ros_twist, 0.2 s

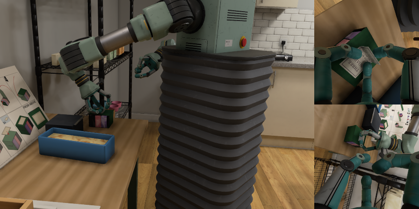R 380 72 997, 5 86 -52, 70 33 63, 10, tips 0 0 147, 16 10 108, -17 9 108. L 409 247 848, -46 -37 -81, -64 -50 59, 23, tips 0 21 134, 17 -8 130, -17 -8 130. Base. Camera -595 983 1258, 65 -70 -29, -73 -69 4

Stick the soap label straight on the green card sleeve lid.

right_twist: {linear: {x: 0.000, y: 0.000, z: 0.000}, angular: {x: 0.00, y: 0.00, z: 0.00}}
right_gripper: {position: 0.010}
right_thumb: {thumb_x: 0.000, thumb_y: 0.000, thumb_z: 0.000}
right_index: {index_x: 0.000, index_y: 0.000, index_z: 0.000}
right_middle: {middle_x: 0.000, middle_y: 0.000, middle_z: 0.000}
left_twist: {linear: {x: 0.000, y: 0.000, z: 0.000}, angular: {x: 0.00, y: 0.00, z: 0.00}}
left_gripper: {position: 0.036}
left_thumb: {thumb_x: 0.000, thumb_y: -0.005, thumb_z: -0.003}
left_index: {index_x: 0.002, index_y: -0.009, index_z: 0.006}
left_middle: {middle_x: -0.002, middle_y: -0.004, middle_z: 0.006}
cmd_vel: {linear: {x: 0.000, y: 0.000}, angular: {z: 0.00}}
